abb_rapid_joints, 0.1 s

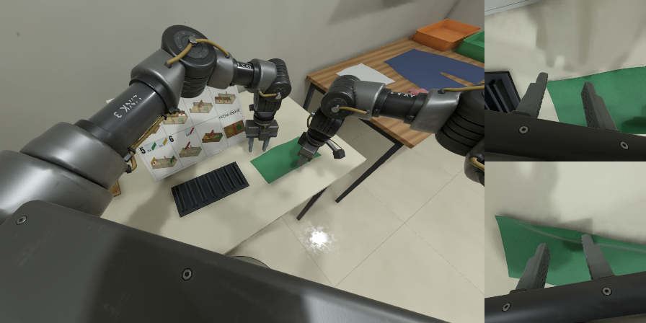R joints 90 14 -105 86 -71 -4 93, 568 -104 44, 10 4 -99, -93 36 -8, 43. L joints 95 -2 -120 63 -71 24 -2, 570 75 44, -14 5 -99, 37 -92 -10, 45. Torso joints 757. Head 15 55. Camera 120 18 592, 56 15 -82, 26 -97 0
T_ROB_R: MoveAbsJ [90.3,13.8,-104.8,86.1,-71.5,-3.6,93.3], vmax, fine, tool0;
T_ROB_R: g_MoveTo 42.5;
T_ROB_L: MoveAbsJ [94.8,-1.8,-120.0,63.3,-70.7,24.0,-1.9], vmax, fine, tool0;
T_ROB_L: g_MoveTo 45.1;
Set_torso [757.4];
Set_head [14.8,54.9];

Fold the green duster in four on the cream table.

T_ROB_R: MoveAbsJ [88.9,14.1,-102.4,86.7,-72.1,-4.1,102.0], vmax, fine, tool0;
T_ROB_R: g_MoveTo 45.5;
T_ROB_L: MoveAbsJ [92.6,-5.8,-119.9,51.2,-71.1,30.1,0.0], vmax, fine, tool0;
T_ROB_L: g_MoveTo 48.1;
